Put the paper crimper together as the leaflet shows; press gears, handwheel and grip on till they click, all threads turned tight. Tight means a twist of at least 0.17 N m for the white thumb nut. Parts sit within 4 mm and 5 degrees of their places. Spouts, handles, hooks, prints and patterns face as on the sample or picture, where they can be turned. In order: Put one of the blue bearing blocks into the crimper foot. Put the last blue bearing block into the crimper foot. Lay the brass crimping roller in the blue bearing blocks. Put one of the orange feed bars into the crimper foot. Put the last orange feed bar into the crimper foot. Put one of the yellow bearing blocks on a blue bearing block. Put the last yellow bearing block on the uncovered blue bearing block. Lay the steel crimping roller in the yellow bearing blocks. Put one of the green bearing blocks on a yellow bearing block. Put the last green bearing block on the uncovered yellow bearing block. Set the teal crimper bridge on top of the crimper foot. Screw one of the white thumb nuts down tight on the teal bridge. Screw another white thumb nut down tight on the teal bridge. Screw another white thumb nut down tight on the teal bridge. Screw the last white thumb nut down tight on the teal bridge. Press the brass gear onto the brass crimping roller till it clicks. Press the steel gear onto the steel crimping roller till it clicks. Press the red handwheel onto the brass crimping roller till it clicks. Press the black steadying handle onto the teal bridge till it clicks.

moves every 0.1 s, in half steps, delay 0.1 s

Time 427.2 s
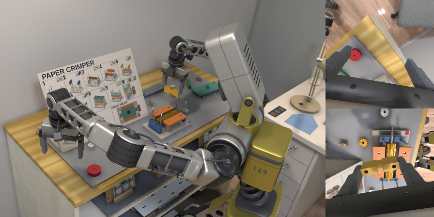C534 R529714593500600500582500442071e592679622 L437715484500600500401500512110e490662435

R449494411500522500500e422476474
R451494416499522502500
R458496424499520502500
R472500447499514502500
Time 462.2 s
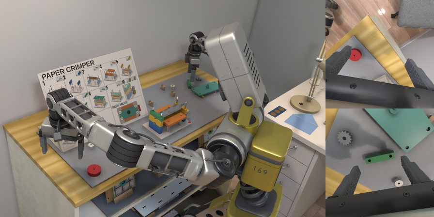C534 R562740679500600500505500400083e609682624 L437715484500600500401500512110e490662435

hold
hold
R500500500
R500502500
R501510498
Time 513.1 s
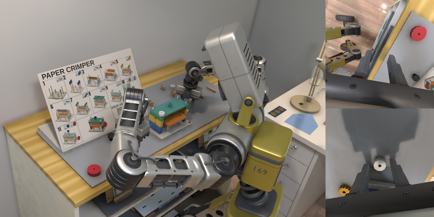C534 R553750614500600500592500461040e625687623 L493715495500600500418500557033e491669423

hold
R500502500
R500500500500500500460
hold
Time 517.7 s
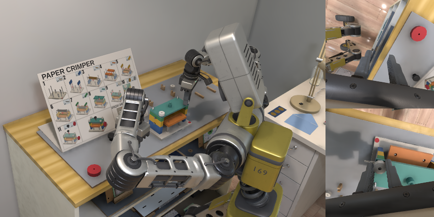C534 R549725592499600500446500416024e614677623 L493715495500600500418500557033e491669423

R498502504498612499500
R498502504498612499500
R498502504498612499500
R498502504498612499500
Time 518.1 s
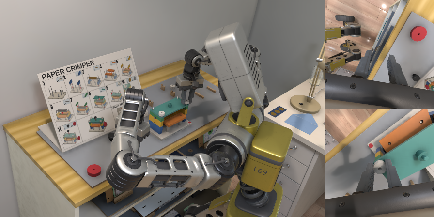C534 R549725592500600500401500484024e614676623 L493715495500600500418500557033e491669423

R500502504498612499500e501496498
R500502504498610499500
R500502504498602499500
R501502503498566499500
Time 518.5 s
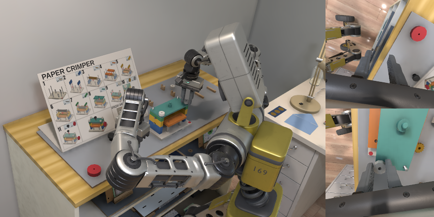C534 R548725592500600500420500560024e614675623 L493715495500600500418500557033e491669423

R501502503500518500510
R501502503500458500509e503496499
R501500503498418499500
R500498500498424499500
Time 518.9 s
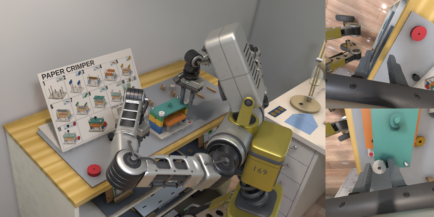C534 R549725593500600500410500543033e614675623 L493715495500600500418500557033e491669423

R500500500500448500500
R500500500500462500500
R500500500500464500500
R500500500500464500500
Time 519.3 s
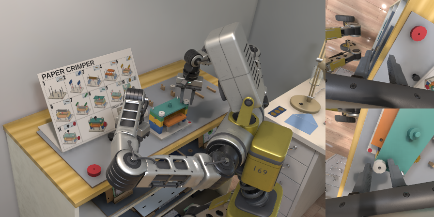C534 R549725593500600500400500509033e614676623 L493715495500600500418500557033e491669423

R500500500500460500500
R500500500499434502500
R500500500499406502500e503498499
R500500500502394501500
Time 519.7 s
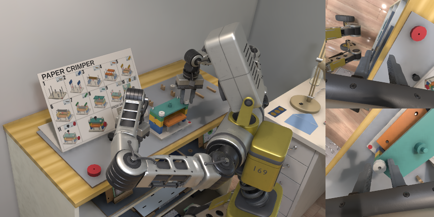C534 R549725593500600499408500461033e614676623 L493715495500600500418500557033e491669423

R500500500502392501500
R500500500500392500500
R500500500500390500500
R500500500499390502500e503498499
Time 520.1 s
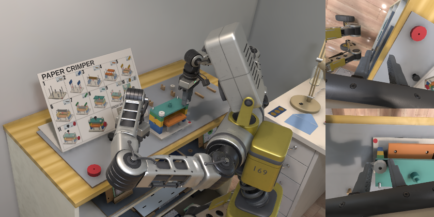C534 R549725593500600500476500403033e613677623 L493715495500600500418500557033e491669423

R500502500499392502500
R500500500500392500500
R500500500500390500500
R500500500500390500500
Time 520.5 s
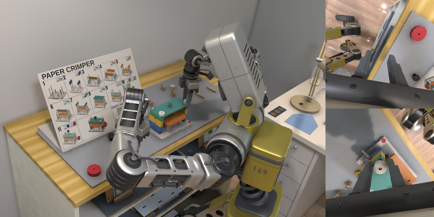C534 R549725593500600499545499411033e614678623 L493715495500600500418500557033e491669423

R500500500501392503500
R500500500499392502500e498502499
R500500500500390500500
R500500500500390500500
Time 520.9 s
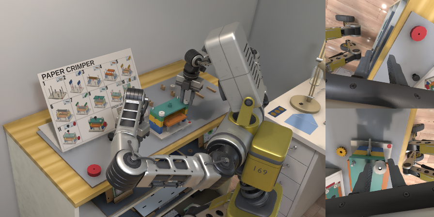C534 R548725593500600499596500473033e614679624 L493715495500600500418500557033e491669423

R500500500500392500500e500500500
R500500500500392500500
R500500500502390501500
R500500500500390500500
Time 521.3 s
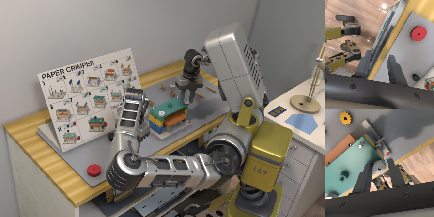C534 R549725593500600500580500560033e613679624 L493715495500600500418500557033e491669423

R500500500500392500500e502498501
R500500500499392502500
R500500500499390502500
R500500500500390500500
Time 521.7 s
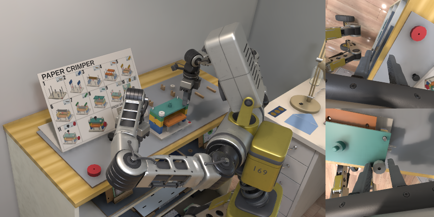C534 R549725593500600499510501599033e613680624 L493715495500600500418500557033e491669423

R500500500502398501500
R500500500502436501500
R500500500500486500468
R500500500500544500500e501492498
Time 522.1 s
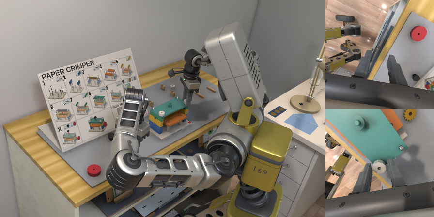C534 R549725592500600499474501596022e613681624 L493715495500600500418500557033e491669423

R499500502500588500500
R499500502500608500500
R499500502500612500500
R499500502498612499500e501494498
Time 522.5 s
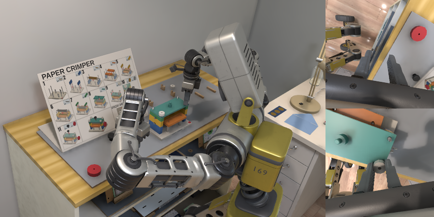C534 R549725592500600500545501589022e613680624 L493715495500600500418500557033e491669423

R499500502498612499500
R499500502498612499500
R499500502498612499500
R499500502498612499500e503492499
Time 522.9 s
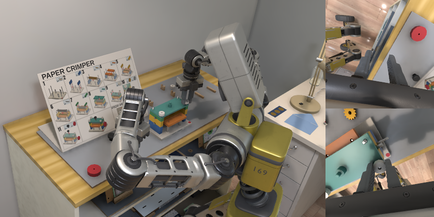C534 R549725592499600500596500527022e613679624 L493715495500600500418500557033e491669423

R499500502498612499500
R499500502498612499500
R501500503498612499500
R501500503498610499500
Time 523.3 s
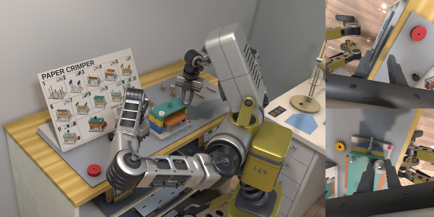C534 R548725592500600500585500447022e613678624 L493715495500600500418500557033e491669423

R501500503497612501500e505494498
R501500503497612501500
R501500503497612501500
R501500503498612499500
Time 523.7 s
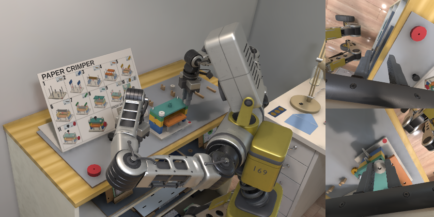C534 R548725592500600500518500402022e613677623 L493715495500600500418500557033e491669423

R501500503498612499500
R501500503497612501500e505494498
R502500501497612501500
R502500501498612499500
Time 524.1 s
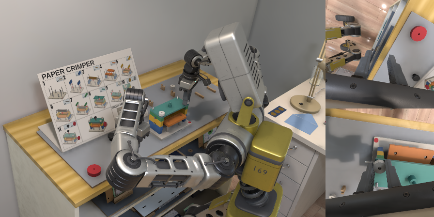C534 R548725593500600500439500421022e614676623 L493715495500600500418500557033e491669423

R502500501498612499500
R502500501498612499500e505492498
R500500500500612500500
R500500500500612500500
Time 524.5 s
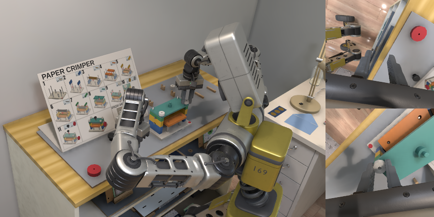C534 R549725593500600500400500492022e614675623 L493716495500600500418500557033e491669423

R500500500500610500500
R500500500500610500500
R500500500500602500500e504494500
R500500500500564500500
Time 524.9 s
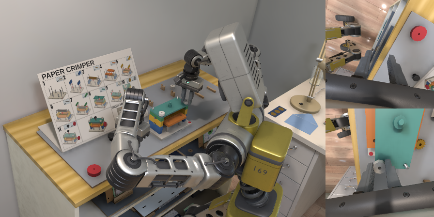C534 R549725593500600500425500567022e614675623 L493715495500600500418500557033e491669423

R499500502500524500500
hold
hold
R499500502499454502510
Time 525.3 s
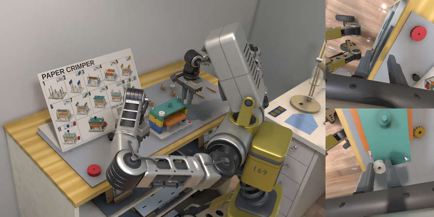C534 R549725593500600500430500571024e614674623 L493715495500600500418500557033e491669423

R499500502499406502500
R500500500500390500500
R500500500500390500500e498498499
R500500500500390500500
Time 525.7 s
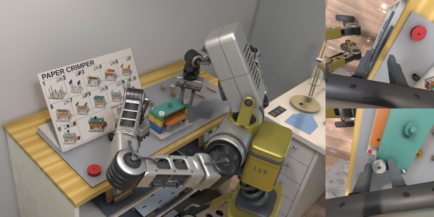C534 R549725593500600500400500508032e614675623 L493715495500600500418500557033e491669423

R500500500500390500500
R500500500500388500500
R500500500501388503500
R500500500501390503500e506500500
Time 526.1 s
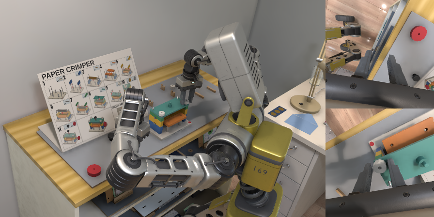C534 R548725593500600500427500432032e614677623 L493715495500600500418500557033e491669423

R500500500500390500500
R500500500500390500500
R500502500500390500500
R500500500499390502500
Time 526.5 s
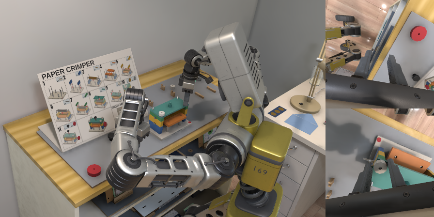C534 R549725593500600500501500400032e614678623 L493715495500600500418500557033e491669423

R500500500500390500500e500500500
R500500500500390500500
R501500498500390500500
R500500500499390502500
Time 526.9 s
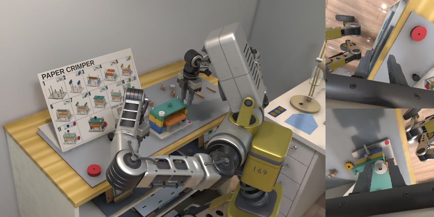C534 R549725593500600499574500433032e614678624 L493715495500600500418500557033e491669423

R500500500499388502500e500502500
R500500500502388501500
R500500500502390501500
R500500500500390500500
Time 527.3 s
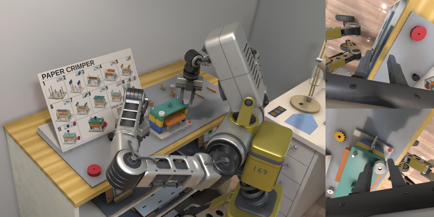C534 R549725593500600500599500511032e613679624 L493715495500600500418500557033e491669423

R500500500500390500500e500498500
R500500500500390500500
R500500500500390500500
R500500500500390500500
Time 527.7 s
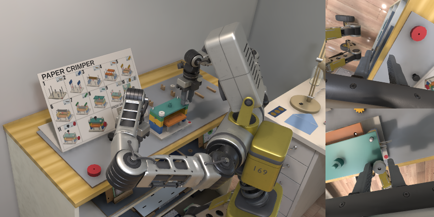C534 R549725593500600499559500581032e613680624 L493715495500600500418500557033e491669423

R500500500499390502500
R500500500500390500500e500498500
R500500500502396501500
R500500500502436501500
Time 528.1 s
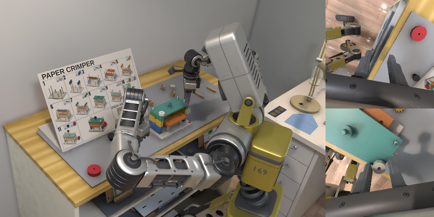C534 R548725593500600500482500598032e613680624 L493716495500600500418500557033e491669423

R502500501500486500468
R500500500500542500500
R499500502500588500500
R499500502500608500500e503494499
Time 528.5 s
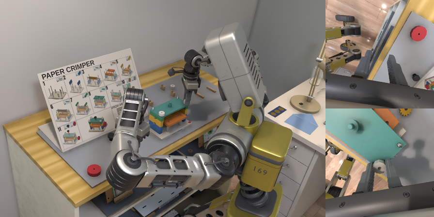C534 R549725592500600499506501600024e613680624 L493715495500600500418500557033e491669423

R499500502500610500500
R499500502498612499500
R499500502498612499500
R499500502498612499500e501494498
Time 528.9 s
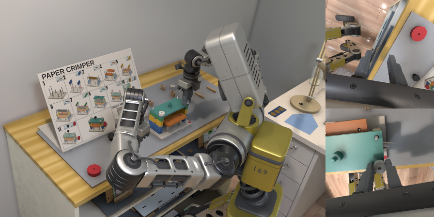C534 R549725592500600500578500563024e613680624 L493715495500600500418500557033e491669423

R499500502498612499500
R499500502498612499500
R499500502498610499500
R501500503498610499500e501496498
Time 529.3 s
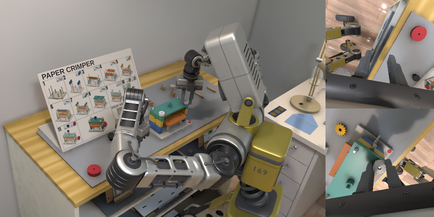C534 R548725592500600500599500485024e613679624 L493715495500600500418500557033e491669423

R501500503498612499500
R501500503498612499500
R501500503498612499500e501494498
R501500503498612499500
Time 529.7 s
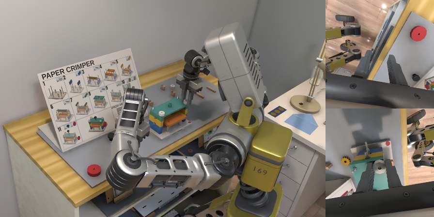C534 R548725592499600500555500417024e614678624 L493715495500600500418500557033e491669423

R501500503498612499500
R501500503498612499500
R502500501498610499500e501494498
R502500501498610499500
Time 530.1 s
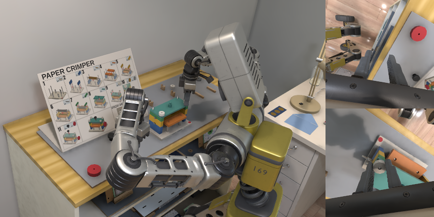C534 R548725593500600501476501403024e613677623 L493716495500600500418500557033e491669423

R502500501498612499500
R502500501498612499500e504494500
R502500501497612501500
R502500501497612501500
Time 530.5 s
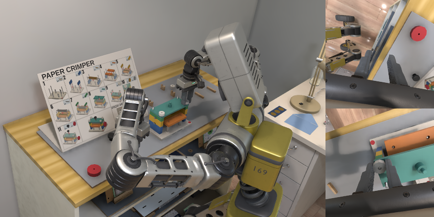C534 R548725593500600501407500462024e614676623 L493715495500600500418500557033e491669423

R500500500497612501500
R500500500497610501500e505494498
R500500500497610501500
R500500500497612501500
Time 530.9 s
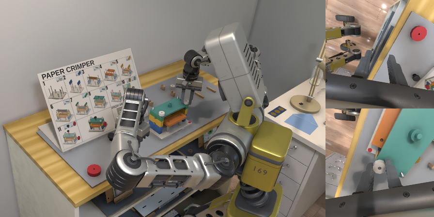C534 R549725593501600500410500543024e614675623 L493716495500600500418500557033e491669423

R500500500499604502500
R500500500499564502500
R500500500499522502500
hold
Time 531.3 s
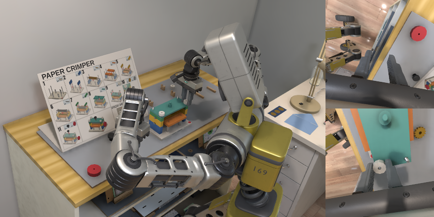C534 R549725593500600500433500574024e614675623 L493715495500600500418500557033e491669423

hold
R500500500499454502510
R500500500499408502509e503496499
R500500500499392502500
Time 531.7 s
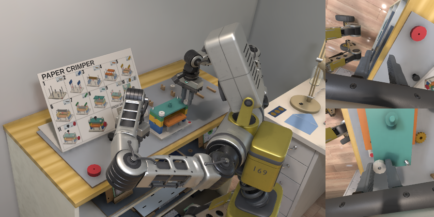C534 R549725593500600500408501539033e614675623 L493715495500600500418500557033e491669423

R498500499499392502500
R500500500499390502500
R500500500502390501500
R500500500502390501500
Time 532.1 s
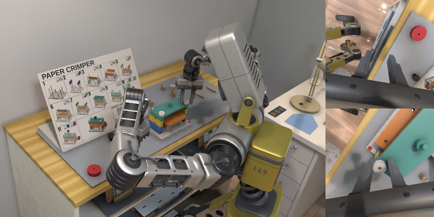C534 R549725593500600500405500469033e614676623 L493715495500600500418500557033e491669423

R500500500500390500500e500500500
R500500500499392502500
R500500500499392502500
R500500500500390500500
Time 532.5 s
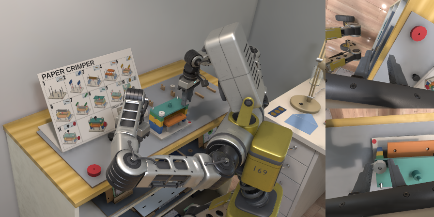C534 R549725593500600500458499409033e614677623 L493715495500600500418500557033e491669423

R500500500500390500500e500498500
R500500500500390500500
R500500500501390503500
R500500500499392502500
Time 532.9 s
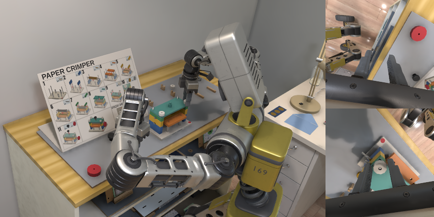C534 R549725593500600500539500408033e614678623 L493715495500600500418500557033e491669423

R500500500500392500500
R500500500500390500500e498498499
R500500500500390500500
R500500500500390500500
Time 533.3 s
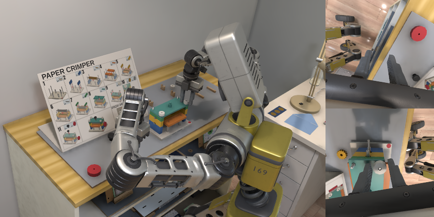C534 R549725593500600499597500475033e614678624 L493715495500600500418500557033e491669423

R500500500500390500500
R500500500499390502500
R500500500499392502500e500502500
R500500500502392501500
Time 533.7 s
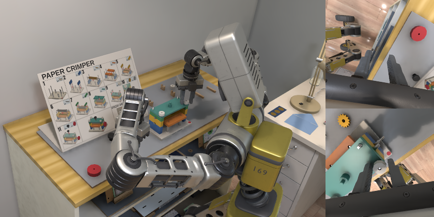C534 R549725593500600499589500546033e613680624 L493715495500600500418500557033e491669423

R500500500502390501500
R500500500500390500500e500500500
R500500500500398500500
R500500500500436500500
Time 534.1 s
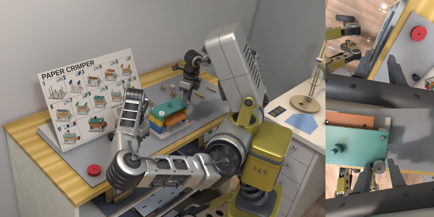C534 R549725593500600500529500596033e613680624 L493716495500600500418500557033e491669423

R500500500500484500467
R500500500500542500500
R500500500500588500500
R500500500500608500500e501492498
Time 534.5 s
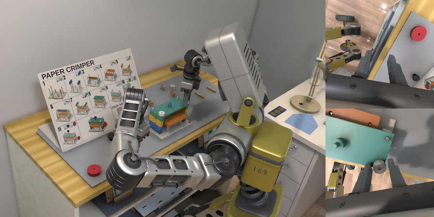C534 R549725593500600500559500581033e613680624 L493715495500600500418500557033e491669423

R500500500500610500500
R500500500500608500500
R500500500498608499500
R500500500498610499500
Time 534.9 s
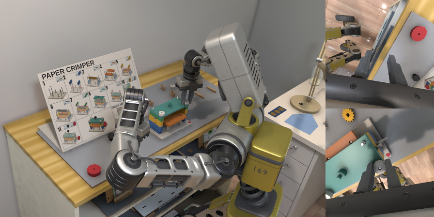C534 R549725593500600500598500522022e613679624 L493715495500600500418500557033e491669423

R500500500498610499500e501492498
R500500500498610499500
R500500500498610499500
R500500500498610499500
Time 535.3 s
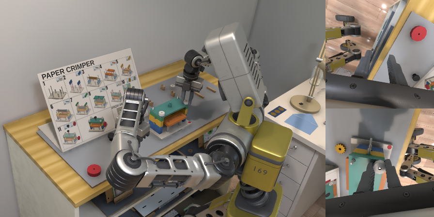C534 R549725593500600500576500435022e614678624 L493715495500600500418500557033e491669423

R500500500498610499500e503494499
R499500502498610499500
R499500502498608499500
R499500502498610499500
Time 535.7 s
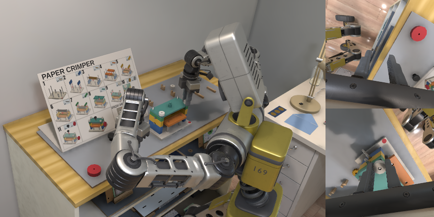C534 R549725593500600500514500401022e614678623 L493715495500600500418500557033e491669423

R499500502498610499500e503494499
R499500502498610499500
R499500502498610499500
R499500502498610499500
